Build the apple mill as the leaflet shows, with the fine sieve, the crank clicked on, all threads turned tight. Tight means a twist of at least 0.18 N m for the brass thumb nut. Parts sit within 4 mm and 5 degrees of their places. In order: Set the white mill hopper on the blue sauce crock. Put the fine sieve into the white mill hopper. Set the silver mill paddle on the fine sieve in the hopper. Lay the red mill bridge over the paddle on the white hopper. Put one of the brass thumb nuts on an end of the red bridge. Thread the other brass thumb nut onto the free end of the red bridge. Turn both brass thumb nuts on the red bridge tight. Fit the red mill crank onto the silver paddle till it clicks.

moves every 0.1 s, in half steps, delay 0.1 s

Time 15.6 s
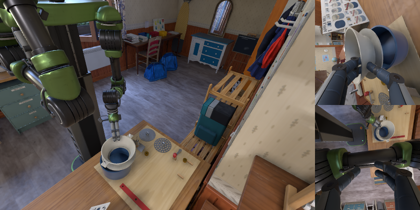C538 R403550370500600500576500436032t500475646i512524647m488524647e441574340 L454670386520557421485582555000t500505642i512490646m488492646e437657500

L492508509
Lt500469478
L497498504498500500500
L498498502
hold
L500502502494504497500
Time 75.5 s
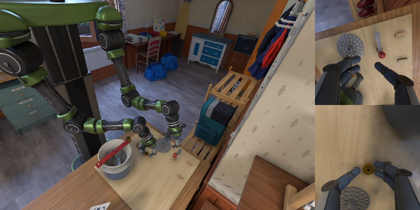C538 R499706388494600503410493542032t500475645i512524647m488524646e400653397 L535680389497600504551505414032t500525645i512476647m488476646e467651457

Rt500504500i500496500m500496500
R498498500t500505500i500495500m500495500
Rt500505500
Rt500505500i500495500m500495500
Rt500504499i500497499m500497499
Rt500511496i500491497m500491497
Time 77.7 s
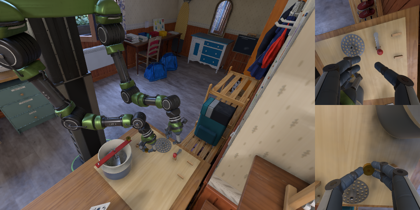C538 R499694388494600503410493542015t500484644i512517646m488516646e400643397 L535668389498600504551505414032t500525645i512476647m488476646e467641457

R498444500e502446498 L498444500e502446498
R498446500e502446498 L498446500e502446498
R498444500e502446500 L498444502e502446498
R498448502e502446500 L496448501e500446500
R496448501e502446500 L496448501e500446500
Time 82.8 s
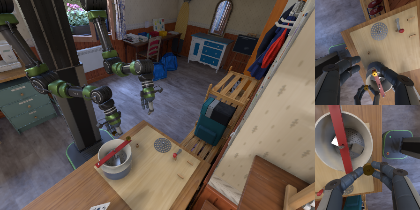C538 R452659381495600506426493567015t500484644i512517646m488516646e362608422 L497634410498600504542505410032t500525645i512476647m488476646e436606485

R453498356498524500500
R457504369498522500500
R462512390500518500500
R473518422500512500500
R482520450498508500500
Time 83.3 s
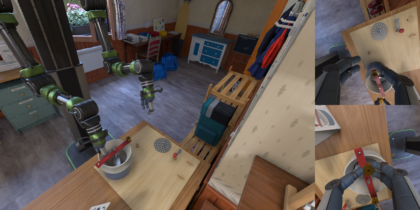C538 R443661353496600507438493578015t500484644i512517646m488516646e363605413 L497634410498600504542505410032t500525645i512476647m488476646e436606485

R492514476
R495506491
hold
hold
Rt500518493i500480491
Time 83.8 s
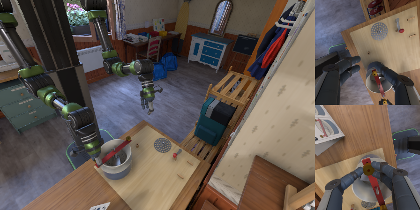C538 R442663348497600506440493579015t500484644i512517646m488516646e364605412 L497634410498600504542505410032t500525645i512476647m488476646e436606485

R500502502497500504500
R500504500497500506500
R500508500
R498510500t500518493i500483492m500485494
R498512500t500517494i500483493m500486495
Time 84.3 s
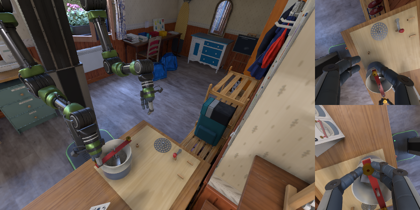C538 R442665348494600505440493580016t500483645i512516645m488515645e365604411 L497634410498600504542505410032t500525645i512476647m488476646e436606485

R500508500i500484493
R502506502m500487495
R499502504t500516494i500486494m500488495
R497502506t500515494m500489496
R495504505t500514495i500487495
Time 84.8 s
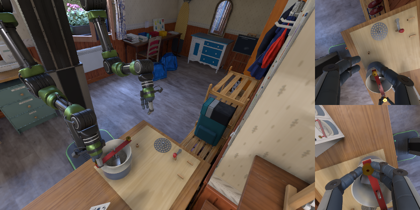C538 R442666348494600504440493580016t500482645i512515645m488515645e365604411 L497634410498600504542505410032t500525645i512476647m488476646e436606485

R495504503m500490496
R496504499i500488495
R498506500
R498506500i500488496
R498506500
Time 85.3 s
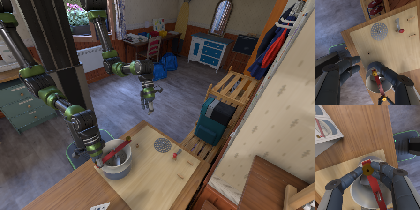C538 R442668348494600505440493580016t500482645i512515645m488515645e365604411 L497634410498600504542505410032t500525645i512476647m488476646e436606485

R498504500
hold
Rt500512495i500488495m500490496
R498500502m500491497
Rt500512496
Rt500513495i500487495m500489496
Rt500515494i500486494m500488495 L494502497500502500500i500501500m500501500
L484514487500504500500
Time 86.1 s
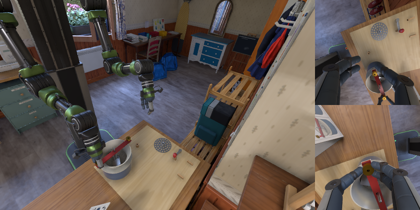C538 R442668348494600504440493580016t500482645i512516646m488516645e365604411 L497634410498600504542505410032t500525645i512476647m488476646e436606485

Rm500488496 L468532470502510500500
L448554449504516501500
L430572431506520503500
L416584419506524503500
L415588417506524503500
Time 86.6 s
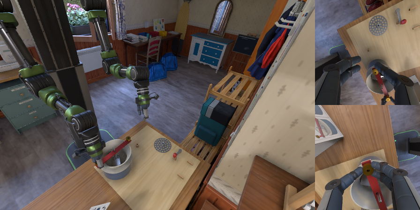C538 R442668348494600504440493580016t500483645i512516645m488516645e365604411 L488644401497600507533508406031t500525645i512477647m488477646e433605481

L420582422506522501500
L434568434504518501500
L449550453502514500500
L467532470500510500500
L480516486
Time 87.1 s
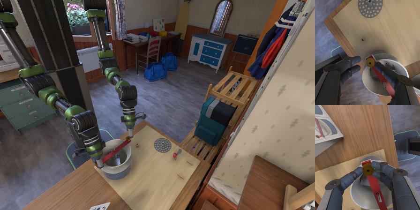C538 R442668348494600504440493580016t500483645i512516645m488516646e365604411 L474660386498599512520512403031t500525645i512477647m488477646e431602473

L493506495500502500500
hold
hold
hold
L497512504500496500500
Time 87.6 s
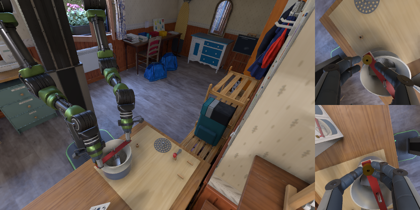C538 R442668348494600504440493580016t500483645i512516645m488516645e365604411 L473661385498599512518512402031t500525645i512477647m488477646e431602473

L497526504500492500500
L497536504500492500500
L497534504
L498522502498498500500
hold
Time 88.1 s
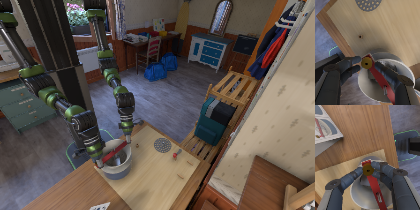C538 R442668348494600504440493580016t500483645i512516645m488516645e365604411 L472668385497599512522512403031t500525645i512477647m488477646e431602473

hold
hold
R498498500504500501500 Lt500496500i500504500m500504500
R498498500508502501500 L500498502500502500500i500505500
Lt500495500i500505500m500505500
R498498502504504501500 L500498502500504500500t500495500i500504500m500504500
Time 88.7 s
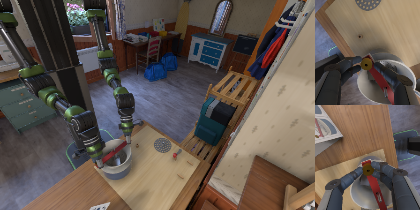C538 R442668348494600507440491580016t500483645i512516645m488516646e366603410 L472668385497599512521512403025t500522645i512480647m488480646e431602473

R498498502502508500500 L498498502500508500500t500497499i500503499m500502499
R498498502502514500500 L498498502500516500500t500490496i500508497m500508497
R496498501500528500500 L498498502500536500500t500482491i500515494m500514494
R496498501500544500500 L496498501500562500500t500478489i500518492m500518493
R496498501500572502500 L495498503500596500500i500518493
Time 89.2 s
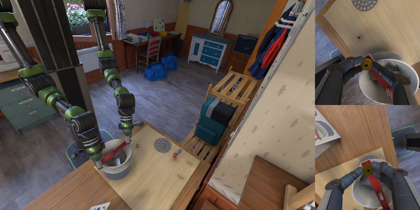C538 R442668348495599509450490586016t500483645i512516646m488516646e366603410 L472668385499599512508512401017t500517644i512483646m488483645e432602472

R496498501500596502500 L495496503500624500500t500479490i500519492m500518493
R496498501500612502500 L495496503498642500500
R496498501498618500500 L495496503498648502500
R496498501498620500500 L495496505500650502500
R496498501498622500500 L497496506500650502500
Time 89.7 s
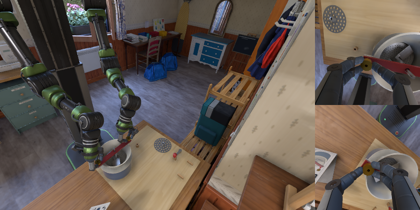C538 R441668348502599511519489598016t500483644i512516646m488516646e373599408 L472668385510599508426513434016t500516643i512484646m488484645e437597466

R496498501500622500500 L497496506500650502500
R495498503500622500500 L497496506500650502500
R497498504500622500500i500485494m500487494 L499496506500650502500
R497498504500622500500 L499496506502650500500
R497498504500626500500t500515494 L499496506502646500500
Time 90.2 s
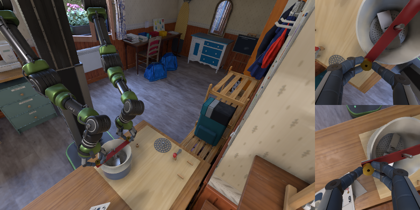C538 R441668348509599504588490546016t500483644i512516646m488516646e382591401 L472668386512599494408513537016t500516643i512484646m488484645e442587455

R497498506500624500500t500516494m500486495 L497496506502638500500
R497498506502602500500t500517493i500484493 L497496506502610500500
R499498506502576500500m500485494 L497496506502580500500
R499498504502556500500 L497496504500558500500
R499498504500548498500 L498496502500548500500
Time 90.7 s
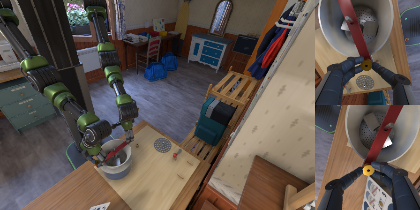C538 R441668349509600497596490473016t500483644i512516645m488516646e386585395 L472668386504599489466512593016t500516643i512484646m488484645e440584451

R499498504500546498500m500486494 L500496502500546500500
R499498504500550498500 L500496502500550500500
R499498504500574498500 L500496502498576500500
R501498504498602498500 L500496500498602500500
R501498506498626500500 L500498500498620500500
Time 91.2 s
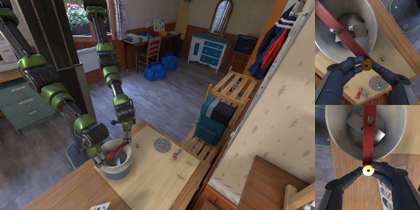C538 R441668349508599493576490436016t500483644i512516645m488516645e385584393 L472668386498599488508512599016t500516643i512484646m488484645e437587453

R501498506500638500500 L502496500500626498500
R501498504500644498500 L500496500500626498500
R501498504500646498500 L500496498498626498500
R502498502500648498500 L500496498498626500500
R502498502500648498500 L500498498498626500500
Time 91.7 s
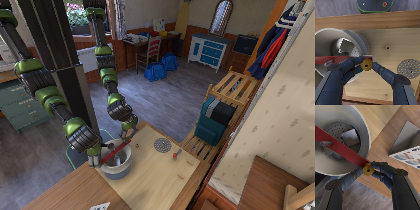C538 R441668349498599489485489402016t500483644i512516645m488516645e376592395 L473668386489599494583513554016t500517643i512484646m488484645e432595460

R502498502500648500500 L500498498498626500500
R502498500498646500500 L498498498498624498500
R500498500498646500500 L498496498498624498500
R498498500498644498500 L498496498498622500500
R498498500498636498500 L498496498498614500500
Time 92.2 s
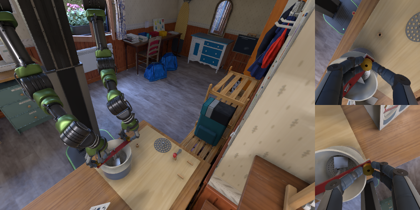C538 R442668349489599497406488467016t500483644i512516645m488516645e367600404 L473668386488599505593513466016t500517643i512484646m488484645e429601469

R500498500498620498500 L498496498498598500500
R500498500498580498500 L498496500498566498500
R500498502498542500500
hold
hold
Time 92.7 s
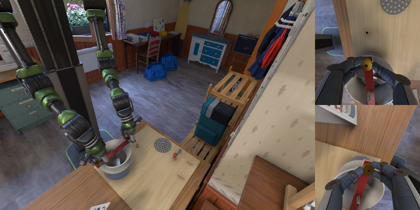C538 R442668348490599504406489532016t500483644i512516645m488516645e365603408 L473668385493599510562512423016t500516643i512484646m488484645e429602472

hold
hold
R500498502500498500500t500509497i500492497m500492497 Lt500489496i500510497m500509497
R500498502500496498500t500501500i500499500m500499500 L498496502498498500500t500499500i500501500m500501500
R500494502497494491500t500498500i500501500m500501500 L498494502491494494500t500501500i500499500m500499500
R497492504496484487500t500497500i500502500m500502500 L497490504486484489500t500502500i500497500m500497500
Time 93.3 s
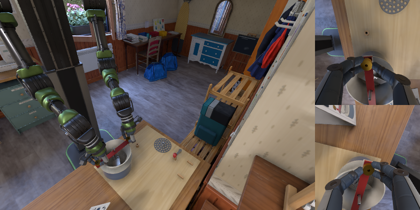C538 R442668348490599503405490531018t500483645i512518646m488517646e364603408 L473668385493599509563512423018t500518644i512483646m488483646e429603473

R497492506498446488500t500496500i500503500m500503500 L497492504488450490500t500503499i500497499m500497499
R497494504499406494500t500494500i500505500m500506500 L497494506495416493500t500506500i500495499m500495499
R497498504500374498500i500505500m500506500 L499498504498390498500t500507501i500494500m500495500
R500500502500360498500t500496500 L502500502500378498500t500506502i500496501m500495501
R502498502502354498500t500497501 L504500503500372498500
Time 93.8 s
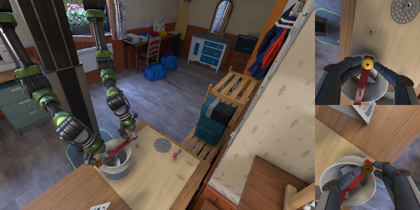C538 R441668349495600499403495477030t500476645i512523646m488523646e365601404 L472667386496600501592504462031t500524644i512477646m488477645e427602471

R500496502502352498500 L502498502500370498500t500501501i500499501
R499496504502352500500m500501501 L499496504500370498500
R497496506500352500500 L499496506502372500500
R497498508498352502500 L497496506502372500500
R497500508494354501500 L499498506500372502500
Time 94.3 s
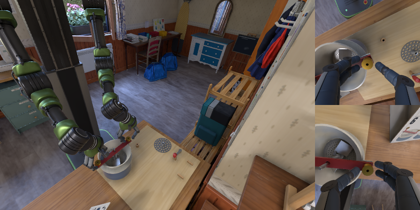C538 R442668348499600495475495403034t500473646i512525646m488525647e378589392 L472668386496600497585505552034t500526646i512475647m488475646e431592457

R495500507492354499500 L499498506495372503500
R495500505492354497500 L499500508491372505500
R493498505494352497500 L496500510489372504500
R495496503498352500500 L495500507489372502500
R495494503501358504500 L495500505492366501500
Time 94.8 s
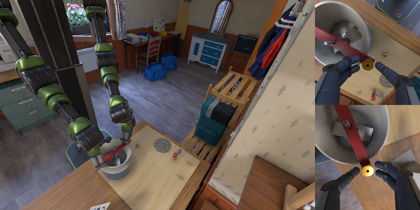C538 R441669348509599493573489433034t500473646i512525646m488525647e385585394 L472668386500599490507510599034t500526646i512475647m488475646e438585451

R498492502503366509500 L495498503496358499500
R498492500500372512500 L498496502502354502500
R500492500498374512500 L498494500507352507500
R498494500496374510500 L498492500508350513500
R498496502497374506500 L498492500506350515500
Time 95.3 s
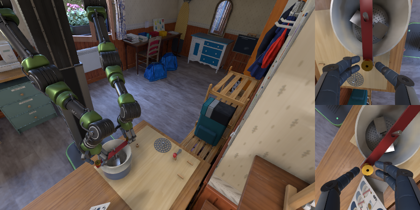C538 R441668348506600501597494524034t500473646i512525646m488525647e386588400 L472668385509599494418510556034t500526646i512475647m488475646e443584453

R498496502497376504500 L498494502502350512500
R498496502498376502500 L497494504499350508500
R498498502500376502500 L495496503497350504500
R498498502500374500500 L496498501498350502500
R498498502500374500500 L498498500498350502500
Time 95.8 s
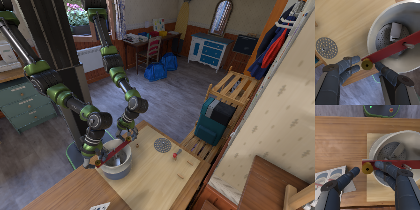C538 R442668348501600504540496592034t500473646i512525646m488525647e374599409 L472667385504600502413504451034t500526646i512475647m488475646e439597467

R498498500498376500500 L500498500498350502500
R500498500498378500500 L500498500498354502500
R500498500498384498500 L500498500498360500500
R500498500498412498500 L498498498498394500500
R500498500498450498500 L498498498498438500500
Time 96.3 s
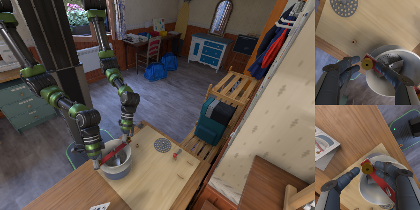C538 R442667348498600504454496589034t500473646i512525646m488525647e364605413 L472667385500600504500504400034t500526646i512475647m488475646e430604477

L498498500498476500500
R498498500500494500500
hold
R498498502
hold
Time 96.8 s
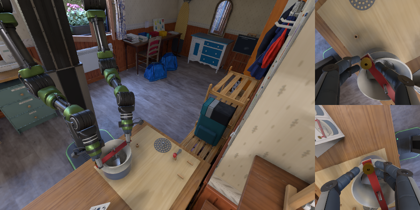C538 R442667348498600503441496581034t500473646i512525646m488525647e363605413 L472667385499600503518503402034t500526646i512475647m488475646e429605477

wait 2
R499498504 L497498504
hold
L499500504
L499500504
hold
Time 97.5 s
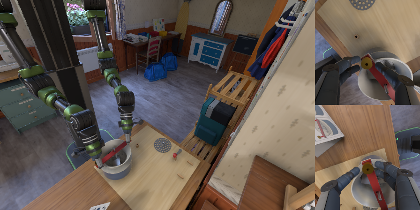C538 R442667348498600503441496581034t500473646i512525646m488525647e363605413 L472667385499600503518503402034t500526646i512475647m488475646e429605478

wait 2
R500502500505500505500t500505500i500496501m500494500 L498500500510500502500t500495500i500506500m500504501
R500504500511502508500 L498504500518502503500
R500504498511502508500t500505500m500494500 L498502498518502503500t500495500i500506500m500505500
R498502500508504503500t500505500i500494500m500495500 L500502500510504502500t500495500i500505500m500506500
R498500502502508500500t500504499i500496499m500497499 L498500502504508501500t500496499i500504499m500504499
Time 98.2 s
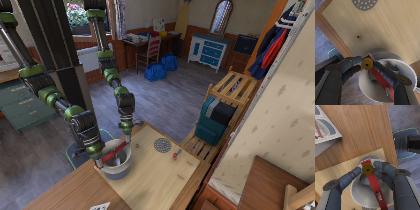C538 R442668348494600508442490581025t500478646i512521647m488520647e366603410 L472668385498599511517511402025t500522646i512480647m488479647e431602473

R495498503500514500500t500512496i500490497m500490497 L498498502500516500500t500488496i500510497m500510497
R497498504500526500500t500519492i500484494m500484494 L497498504500536500500t500485493i500513495m500512495
R498498502500542500500 L497498504500562500500t500488495i500510496m500509497
R498496502500568500500 L495496503500594500500i500510497
R496496501500592500500 L496496501498620500500t500488496i500511496m500509497
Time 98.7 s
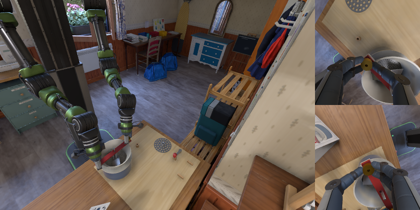C538 R442669348496599510458489590016t500483644i512517646m488516646e367603410 L472668385501599513492513401017t500517644i512483646m488484646e433601472

R496496501498608500500i500487495m500487495 L495496503498636500500t500485494i500513495m500511496
R496496501498614502500t500515494 L495496503498644500500t500483493i500515494m500513495
R496496501498616502500 L495496503500646502500t500482492i500516494m500514495
R496496501498616500500i500488496m500488496 L497496504500646502500t500481492i500517494m500515495
R496496501498616500500t500514495 L497496504500646502500
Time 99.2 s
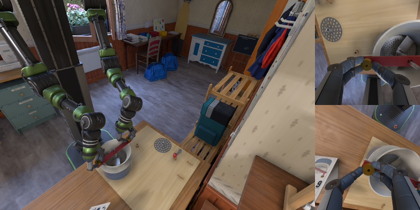C538 R441669348503599510534489593016t500483644i512517646m488516646e375598407 L472669386512599506412513454016t500517644i512483646m488484646e439595464

R497496504500612500500 L497496506500642502500t500482493i500516494m500514495
R497496504500592500500 L495496505500614502500
R497496504500570500500 L495496505500582502500t500485494i500515494m500513495
R497496504500552500500t500513495i500490497m500490497 L495496503500558500500t500486495i500514495m500512496
R497496504500544500500t500512495i500491497m500491497 L497496504500548500500t500487495i500512495m500511496
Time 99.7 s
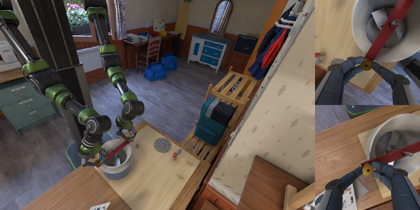C538 R441669348509599505586490550016t500483645i512516646m488516646e381593402 L472669386511599495407512535016t500517644i512484647m488484646e441588456

R497496504500542500500 L497496504500544498500t500488495m500510496
R497498504500546500500t500511496i500492497m500492497 L497496504500548498500t500489496i500511496m500509497
R499498506500572500500 L500496502500572498500i500510496
R499498506500600500500 L502498502500600498500
R499498508500620498500 L502498502500620500500t500489496m500508497
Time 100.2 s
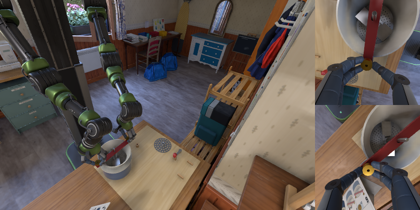C538 R441669348510599500599490512017t500482645i512516646m488516646e384588398 L472668386508599491429512570017t500517645i512483646m488484646e441585452

R499498508502630498500 L501498504500626500500
R501498508502636498500 L502496502500624500500
R501498506502642500500 L502496502498622498500
R501498506500644500500 L502498502498618498500
R503496507500646500500 L502498500498618498500
